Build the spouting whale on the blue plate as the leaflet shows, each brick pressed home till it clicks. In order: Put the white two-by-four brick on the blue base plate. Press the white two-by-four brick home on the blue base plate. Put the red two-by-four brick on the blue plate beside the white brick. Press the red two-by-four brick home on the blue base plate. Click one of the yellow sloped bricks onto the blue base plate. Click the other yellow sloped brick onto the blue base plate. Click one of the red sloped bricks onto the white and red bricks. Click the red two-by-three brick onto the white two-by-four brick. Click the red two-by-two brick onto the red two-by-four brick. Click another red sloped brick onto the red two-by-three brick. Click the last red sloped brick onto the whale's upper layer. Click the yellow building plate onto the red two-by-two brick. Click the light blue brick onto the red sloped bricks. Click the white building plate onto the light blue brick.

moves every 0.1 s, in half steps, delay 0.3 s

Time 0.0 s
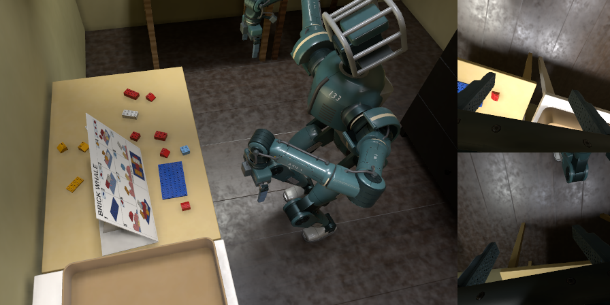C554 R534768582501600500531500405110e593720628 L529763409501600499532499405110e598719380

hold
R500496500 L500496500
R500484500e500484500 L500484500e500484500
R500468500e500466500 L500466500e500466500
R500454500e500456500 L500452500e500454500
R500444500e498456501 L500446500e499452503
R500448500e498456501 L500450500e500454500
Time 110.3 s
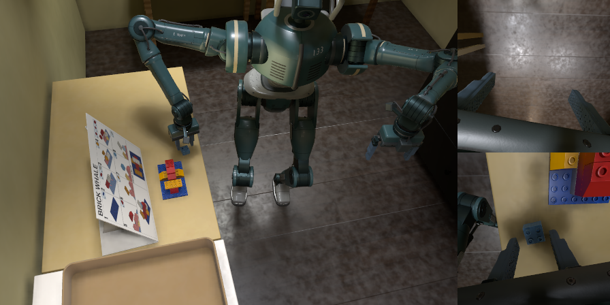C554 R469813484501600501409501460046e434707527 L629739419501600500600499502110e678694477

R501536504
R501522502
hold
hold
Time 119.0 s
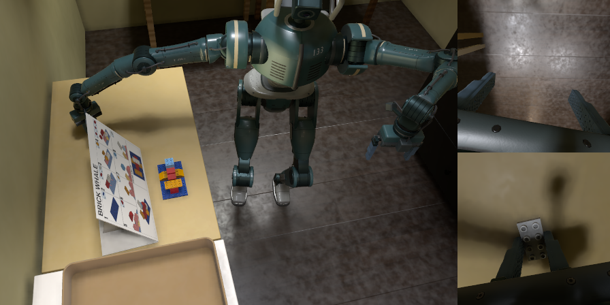C554 R368823511500600500420500440031e434731519 L629739419501600500600499502110e678694477

R568472506500480500500
R586478504500476500500
R606480506500472500500
R620478497499466498500
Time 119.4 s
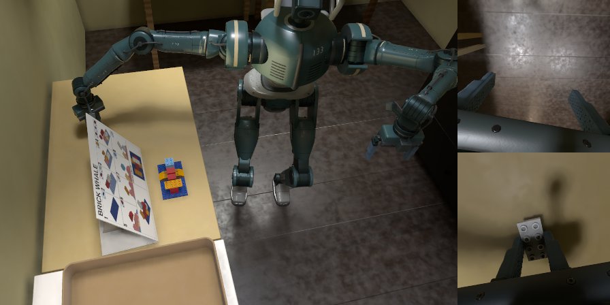C554 R376814512499600500424500435031e434714534 L629739419501600500600499502110e678694477

R624476480499464498500
R620476461501462497500
R610476439501460497500
R598476422501460497500
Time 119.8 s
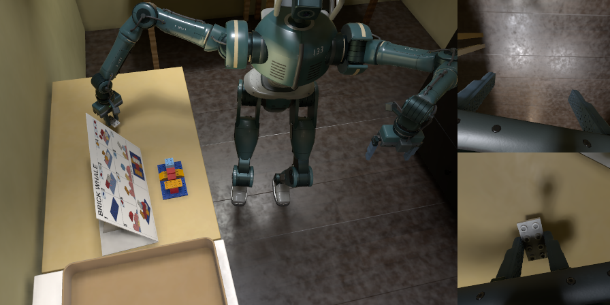C554 R398809511498600500440499420031e439698544 L629739419501600500600499502110e678694477

R590476412499462498500
R587476408499462498500
R584476407499462498500
R584476405500462500500
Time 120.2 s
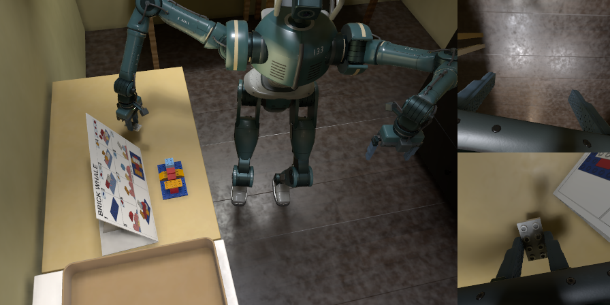C554 R420804498499600500466500406031e440692541 L629739419501600500600499502110e678694477

R584476405500462500500
R584476405500462500500
R584476405499462498500
R572490420499468498500
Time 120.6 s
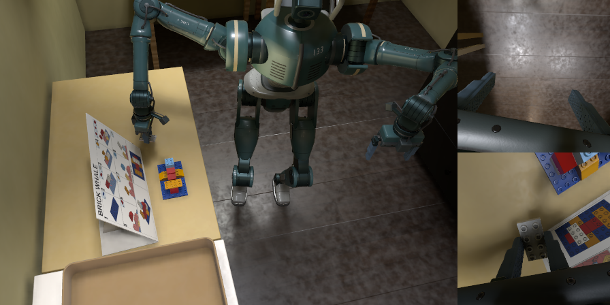C554 R438799478499600500493500400031e437697534 L629739419501600500600499502110e678694477

R549516445500478500500
R526528472500488500500
R511518488
hold
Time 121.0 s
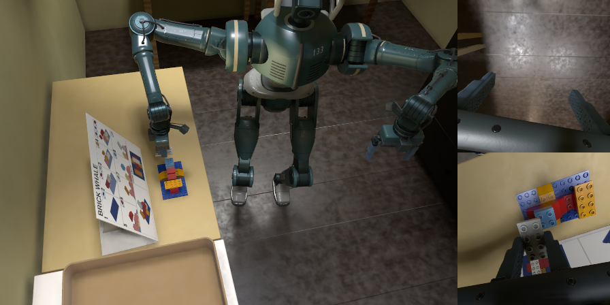C554 R454796460500600500519500402031e433713525 L629739419501600500600499502110e678694477

hold
hold
hold
hold
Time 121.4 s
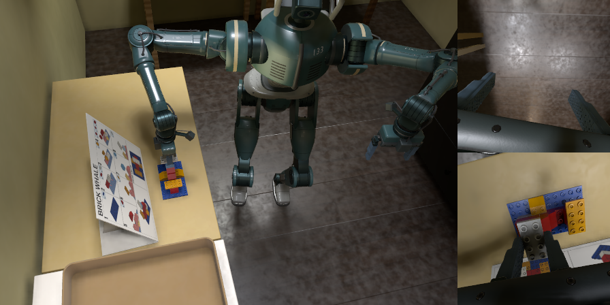C554 R456799458500600500522500402031e433716523 L629739419501600500600499502110e678694477

R499502503
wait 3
R499506498
R499512498500498500500
R500516500
R500512500
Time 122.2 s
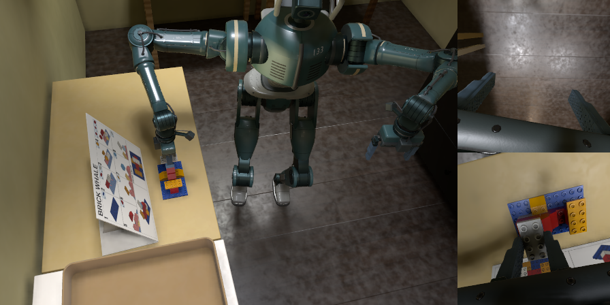C554 R456799458500600500522500402031e433716523 L629739419501600500600499502110e678694477

R500506500
hold
R498504501
R497504499
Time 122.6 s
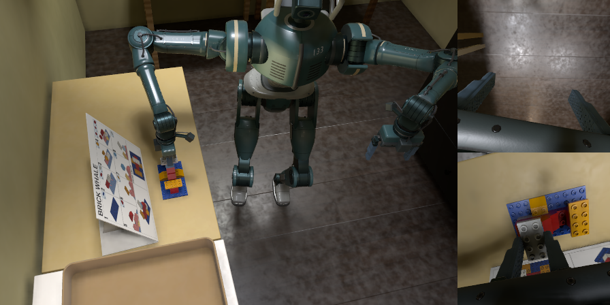C554 R456802458500600500523500403031e433717523 L629739419501600500600499502110e678694477

R499504496
R501504496
R502504499
R503504501
R501508502
R501514502
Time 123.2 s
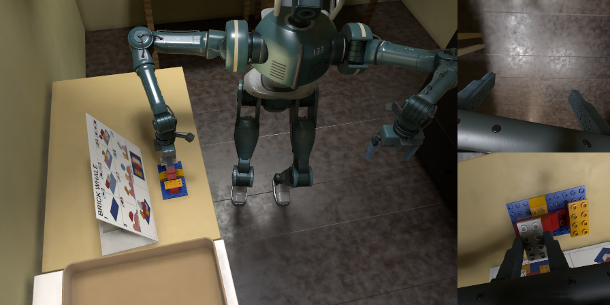C554 R456802458500600500523500403031e433717522 L629739419501600500600499502110e678694477

R499522503
R500524500
R500524500
hold
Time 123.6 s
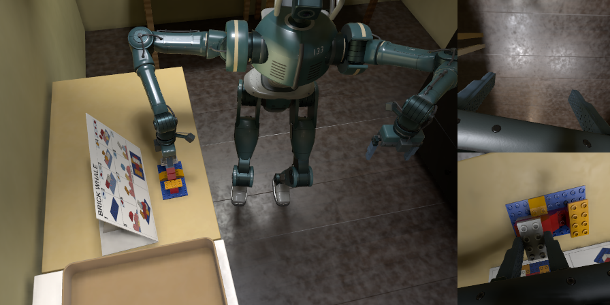C554 R456803458500600500523500403031e433718522 L629739419501600500600499502110e678694477

hold
R501512502
R501504502
R501502502
R500500500502500499515
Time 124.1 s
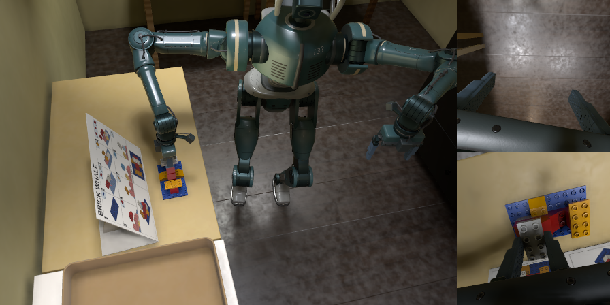C554 R456803458499600500523500403031e433718522 L630739419500600500600500502110e678694477

hold
hold
R500500500
R500494500
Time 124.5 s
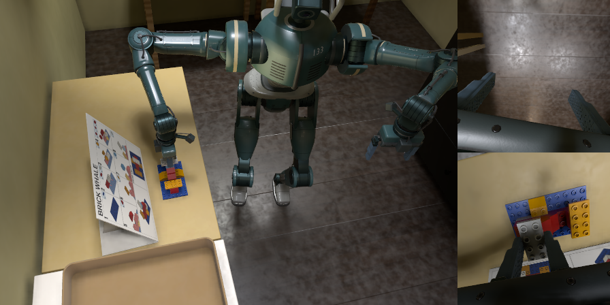C554 R456803458499600501523501403037e433718522 L629739419501600500600499502110e678694477

R507468502
R518438504497500499534
R548416511
R575408516
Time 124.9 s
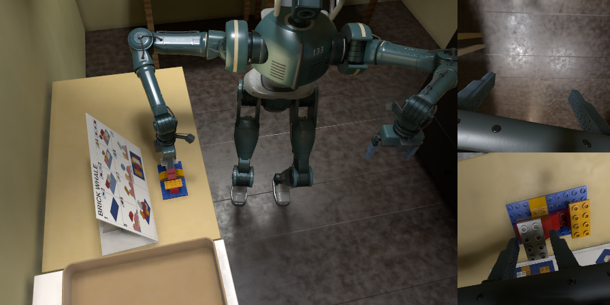C554 R456802458500600501523501403046e433717523 L629739419501600500600499502110e678694477

R574422517
R555444513
R532472506
R511490502
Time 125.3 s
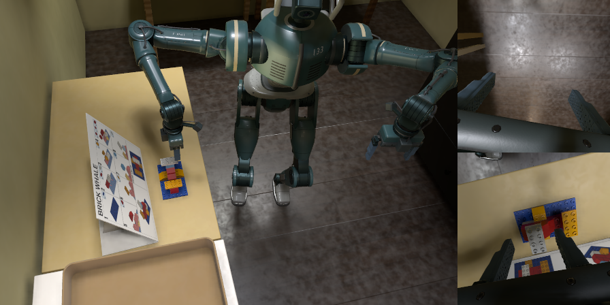C554 R469783461500600499523499403074e433712525 L629739419501600500600499502110e678694477

hold
hold
R500502500
hold
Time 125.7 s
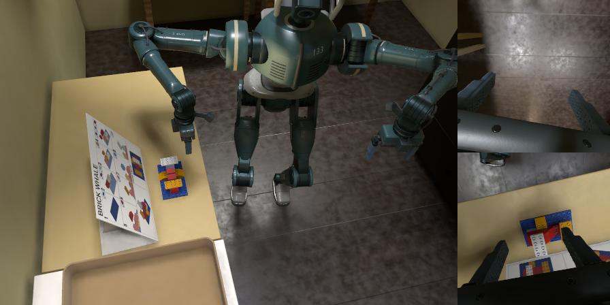C554 R473779462500600500523500403080e433713525 L629739419501600500600499502110e678694477

R502502499
hold
hold
hold
hold
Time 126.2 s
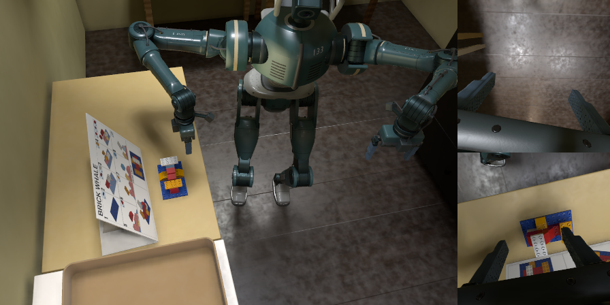C554 R473779462500600500523500403080e433713524 L629739419501600500600499502110e678694477

hold
hold
hold
hold
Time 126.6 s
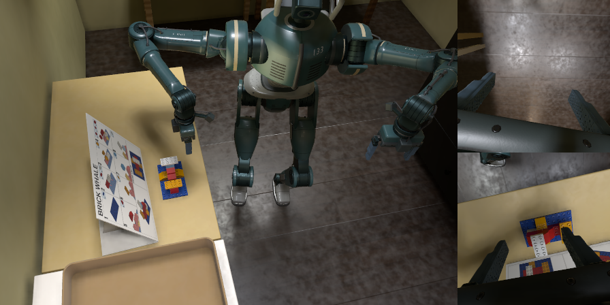C554 R473779462500600500523500403080e433713524 L629739419501600500600499502110e678694477

hold
hold
hold
hold
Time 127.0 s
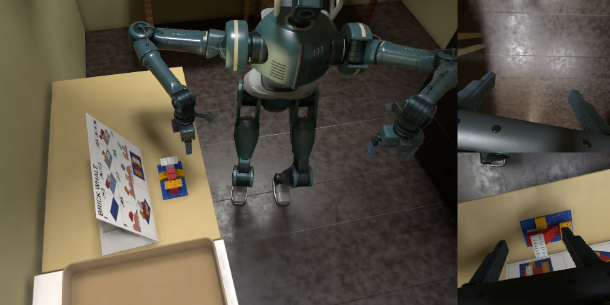C554 R473779462500600500523500403080e433713524 L629739419501600500600499502110e678694477

done
